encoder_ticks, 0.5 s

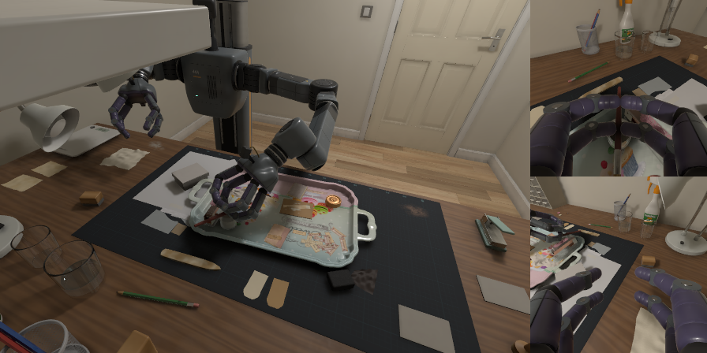R joints 90 41 -69 112 -119 67 -47, 647 66 143, 71 41 -57, 50 -87 0, 53, tips 22 -36 176, 22 36 176, -22 36 176, -22 -36 176. L joints 94 75 -98 73 -42 45 -148, 801 439 67, 69 -48 -53, -57 -82 0, 0, tips 22 10 155, 22 -7 155, -22 -12 155, -22 13 155. Torso joints 322. Camera 1192 692 506, -76 -27 -59, -35 94 3
3067,2514,1263,3322,695,2815,1517,53,22,-36,176,22,36,176,-22,36,176,-22,-36,176,3123,2900,929,2878,1573,2560,366,0,22,10,155,22,-7,155,-22,-12,155,-22,13,155,322

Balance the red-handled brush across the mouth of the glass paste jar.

3067,2514,1263,3322,695,2815,1517,52,22,-36,175,22,36,176,-22,36,176,-22,-36,176,3122,2901,929,2878,1574,2559,365,20,22,20,156,22,-20,156,-22,-19,156,-22,20,156,322
